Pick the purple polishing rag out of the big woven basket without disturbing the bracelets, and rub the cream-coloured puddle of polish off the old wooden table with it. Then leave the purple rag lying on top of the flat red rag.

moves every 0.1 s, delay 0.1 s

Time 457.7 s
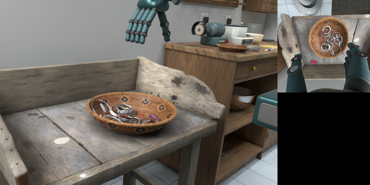C518 R514522462500600500424500435126t500424645i535574647m512574647r488574647l465574647

hold
Ri500503499l500503499
Ri500511495l500511495
Ri500517491l500517491
Ri500519489l500519489
Ri500516489l500516489
Ri500512491l500512491
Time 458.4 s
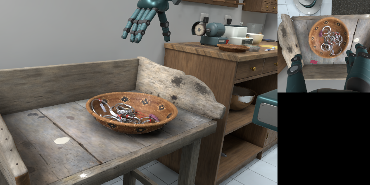C518 R514522462500600500424500435126t500424645i535592637m512574647r488574647l465592637

Ri500508493l500508493
Ri500505496l500505496
hold
R500503500500502500500t500504500m500496500r500496500
R501507500500505500500t500507500m500493500r500493500
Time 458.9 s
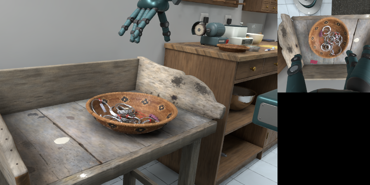C518 R514523462500600500423500436126t500425645i535603629m512573647r488573647l465603629

R502513500501509500500t500510500m500491500r500491500
R503518501501513499500t500510500m500490500r500490500
R504523501501518499500t500509499m500490499r500490499
R504525501502521499500t500508499m500489499r500489499
R504526500502523500500t500507500m500490500r500490500
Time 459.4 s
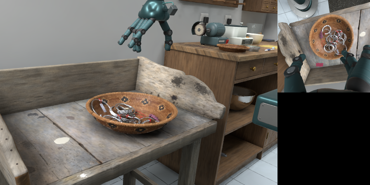C518 R516531462501600501411502455103t500437645i535603629m512558647r488558647l465603629

R504526501502524500500t500507499m500490500r500490500
R505527501502524500500t500507499m500489500r500489500
R504526501502524500500t500508499m500488500r500488500
R504527501502524500500t500509500m500488500r500488500
R504526501503524500500t500510500m500490500r500490500
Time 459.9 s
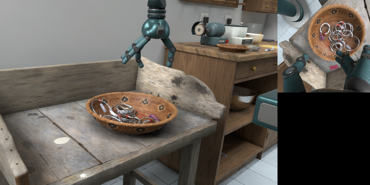C518 R518546463503600504400503501075t500447644i535603629m512540647r488540647l465603629

R504526500503524500500t500510500m500495500r500495500
R503526500503523501500t500511500m500496500r500496500
R503527501503523501500t500510500m500498500r500498500
R503526501503523501500t500510500
R503526500503524501500t500503500i500499501m500496500r500496500l500499501
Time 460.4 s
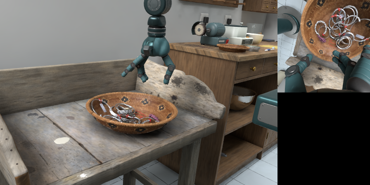C518 R520559463504600508408501539058t500458645i535603629m512534647r488534647l465603629

R503527500503524501500t500511498i500495504m500490498r500490498l500495504
R503527500503524501500t500502500i500499500m500501500r500501500l500499500
R503527500503524501500t500504500i500501499m500501500r500501500l500501499
R502526500503521501500t500500501m500505501r500505501
R501526501503518502500
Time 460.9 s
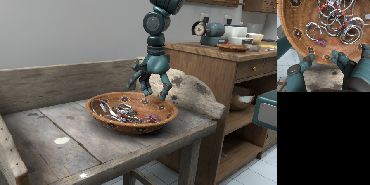C518 R521574463507599511435496576049t500465644i535602629m512531646r488531646l465602629

R501524501502514501500
R502521500501511501500
R501515500501506501500
R500510500
R500505500
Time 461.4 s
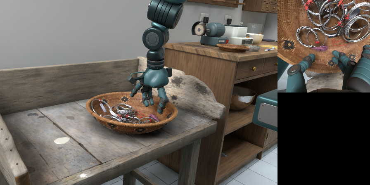C518 R522583464507599512449493586050t500464645i535602629m512533647r488533647l465602629

R500502500500500500500
hold
hold
R500501500
R500503500
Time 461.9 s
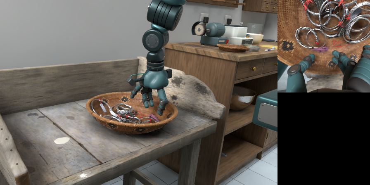C518 R522585464507599512449493586050t500464645i535602629m512533647r488533647l465602629

R500505500
R499506500
R499506500500501500500
R500505500
R500505500
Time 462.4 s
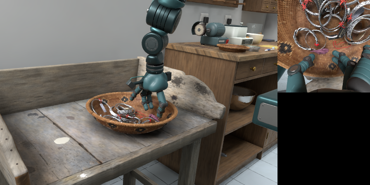C518 R521587464507599512449493586050t500464645i535602629m512533647r488533647l465602629

R500506500
R500506500
R500506500
R500506500
R500506500
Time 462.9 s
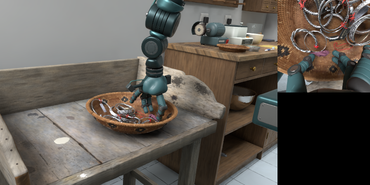C518 R521590464507599512449493586050t500464645i535602629m512533647r488533647l465602629

R500506500
R500500500
hold
hold
hold
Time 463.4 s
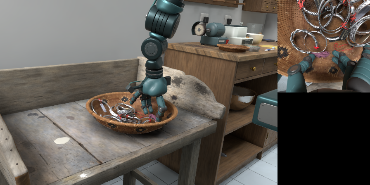C518 R521591464507599512449493586050t500465645i535602629m512533647r488533647l465602629

hold
Rt500500499
hold
Rt500503500m500497500r500497500
R501501500t500505500m500495500r500495500
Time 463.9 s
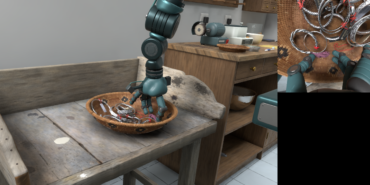C518 R521591464507599512449493586049t500465644i535602629m512532647r488532647l465602629

R501501500501499500500m500495500r500495500
R500501500t500505500m500495500r500495500
R500501500501500501500t500505500m500495500r500495500
Rt500505500m500495500r500495500
R500501500501500501500t500505500m500495500r500495500
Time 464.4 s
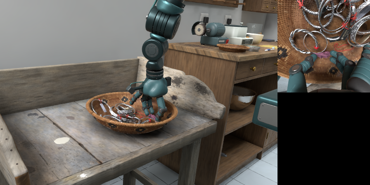C518 R522592464506599513449492586037t500471644i535602629m512525647r488525647l465602629

Rt500505500m500495500r500495500
R500501500502499500500t500505500m500495500r500495500
Rt500505500m500495500r500495500
R500500499502500501500t500505500m500495500r500495500
R500500500t500505500m500495500r500495500
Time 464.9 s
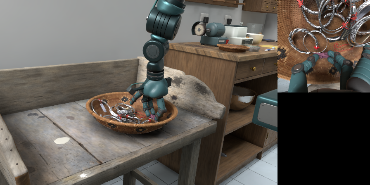C518 R522592464505599516449489585022t500478644i535602629m512517647r488517647l465602629

R500500500501500501500t500505500m500495500r500495500
R500500500502500501500t500505500m500495500r500495500
Rt500505500m500495500r500495500
R500500500502499501500t500505500m500495500r500495500
R500500500502499501500t500505500m500495500r500495500
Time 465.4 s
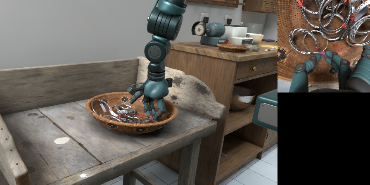C518 R521592464503598519449486584009t500484644i535602629m512510647r488510647l465602629

R500500500502500501500t500505500m500494500r500494500
R500500500502500501500t500505500m500494500r500494500
R500501500502500501500t500505500m500494500r500494500
R500500499502500501500t500505500m500494499r500494499
R501500499502500501500t500505500
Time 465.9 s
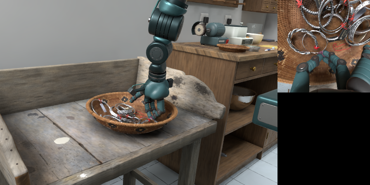C518 R521592464501598522449482584000t500489645i535602629m512504648r488502647l465602629

R501500500502499501500t500506500m500496499
R500500500t500506499r500499500
R500499500t500505499
R500498500t500510495i500498502m500490495r500493497l500498502
R500498500t500519490i500495505m500482491r500485493l500495505
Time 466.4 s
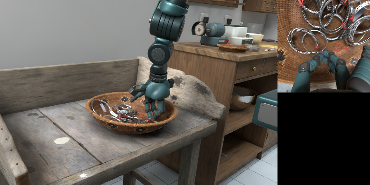C518 R522591464500597524448480583000t500491645i535602629m512505648r488501647l465602629

R501496500t500527483i500494505m500475486r500479488l500494505
R501493501t500526484i500494505l500494505
R501489501i500494505r500483489l500494505
R501484501i500494505l500494505
R501479500i500493505l500493505
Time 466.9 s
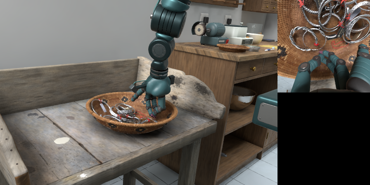C518 R522588464500597524448480583000t500492644i535595636m512504648r488497645l465595636

R501475500
R500476500
R499480500i500497502l500497502
R500486500
R500492500
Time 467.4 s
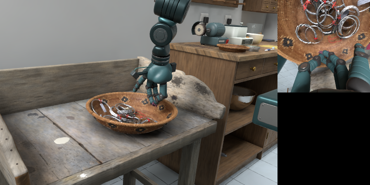C518 R522577464500597524448480583000t500492644i535588641m512504648r488497645l465588641

R500496500
hold
hold
R495496498
R488490494
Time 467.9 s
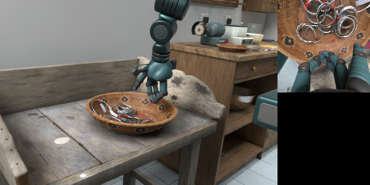C518 R522575464500597524448480583000t500492644i535587641m512504648r488497645l465587641

R478486489
R471485485499500500500
R464488481498500500500
R458493478498500500500
R455497476498500500500
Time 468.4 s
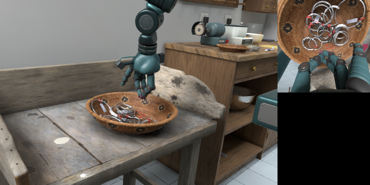C518 R506568455500598522448481584000t500492644i535587641m512504648r488497645l465587641

R455499476
R454500477498500500500
R455501477
R454501476498499501500
R454500476498499501500
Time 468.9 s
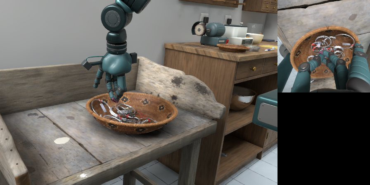C518 R485568442501598519448484584000t500492644i535587641m512504648r488497645l465587641

R454500476498500500500
R454501476498500500500
R454503476498500501500
R457507478498500501500
R462519481
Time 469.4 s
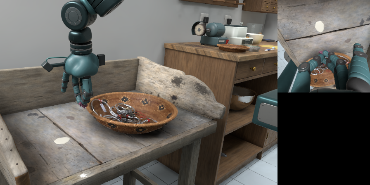C518 R462569428501599516448487584000t500492644i535587641m512504648r488497645l465587641

R469532484498500500500
R480542489
R489543496499500501500
R495538498499499501500
R497532499
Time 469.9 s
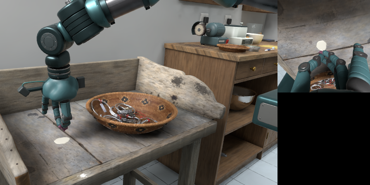C518 R450588422501599513447489584000t500492644i535587641m512504648r488497645l465587641

R498521499
R498512499
hold
R500501500
hold
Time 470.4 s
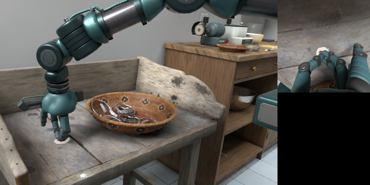C518 R449595421501599513447489584000t500492644i535587641m512504648r488497645l465587641

hold
Rt500522487i500502499m500479489r500487492l500502499
Rt500509494i500507495m500493494r500500497l500507495
Rt500493499i500513490m500508498r500513500l500513490
Rt500487500i500511491m500514499r500519501l500511491
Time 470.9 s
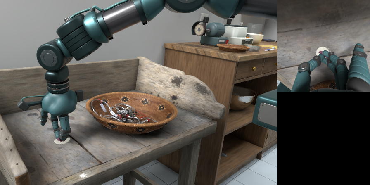C518 R449595421501599513447489584000t500492643i535592638m512506647r488501645l465592638

R500501500t500485501i500510492m500514500l500510492
Rt500489501i500507494r500511502l500507494
Rt500495500i500507494m500503500l500507494
Rt500498500i500504496l500504496
R500499500r500501500
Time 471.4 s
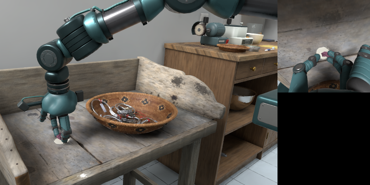C518 R449595421501599513447489584020t500480644i535602630m512519647r488517647l465602630

R499499500i500501499l500501499
R499498500
R500499500
R501498500
R501498500
